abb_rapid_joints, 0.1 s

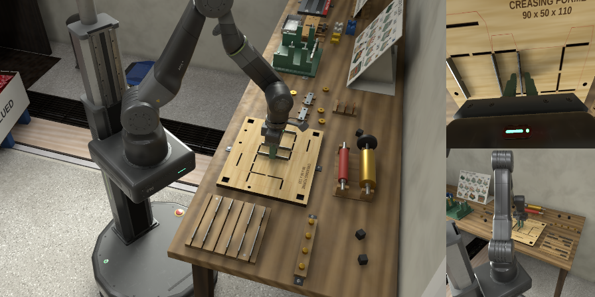R joints -55 39 101 0 40 24, 359 307 22, 0 0 -100, 51 -86 0, 17. Torso joints 474. Base. Camera 1048 -541 1039, -55 49 -68, 67 74 0
MoveAbsJ [-54.6,39.0,101.5,-0.3,39.6,24.5], vmax, fine, tool0;
g_MoveTo 17.1;
Set_torso [473.7];
Set_base [0.0,0.0,0.0];

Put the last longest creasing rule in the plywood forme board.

MoveAbsJ [-53.5,36.4,101.1,-0.3,42.7,26.6], vmax, fine, tool0;
Set_base [-0.2,-0.1,0.0];
